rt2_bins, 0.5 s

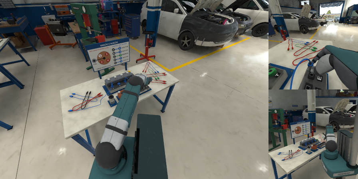R -113 -779 915, 37 -56 -74, -84 -54 -1, 1, tips 16 35 124, 16 58 125, 7 45 63. Base. Head -85 45. Camera -53 92 1628, 6 -71 -71, -100 -9 0

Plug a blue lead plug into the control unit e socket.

0 128 126 107 130 134 133 255 128 128 128 128 128 128 128 128 128 128 128 128 128 128
